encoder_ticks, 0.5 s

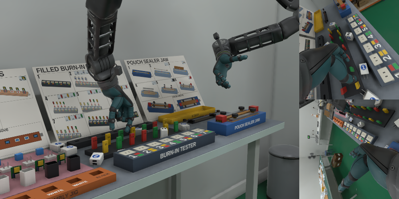R joints -53 16 -16 126 63 -88 18, -13 -20 257, -84 54 2, 38 62 -68, 96, tips 15 -12 123, 21 106 124, 4 106 125, -13 107 122. L joints 14 71 -68 107 74 -47 -65, 230 340 89, -10 33 -94, 13 94 31, 35, tips 15 -12 124, 15 -81 125, 6 -43 74, -10 -40 67. Torso joints 594. Base. Camera -470 1259 391, 53 -83 -18, -84 -54 0
1449,2227,1866,3480,2760,1049,2255,96,15,-12,123,21,106,124,4,106,125,-13,107,122,2205,2855,1280,3263,2889,1515,1308,35,15,-12,124,15,-81,125,6,-43,74,-10,-40,67,594,0,0,2048

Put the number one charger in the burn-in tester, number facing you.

1449,2227,1866,3480,2760,1049,2255,96,15,-12,123,21,106,124,4,106,125,-13,107,122,2139,2870,1291,3160,3197,1550,788,36,15,-11,124,15,-81,125,6,-43,74,-10,-40,67,594,0,0,2048
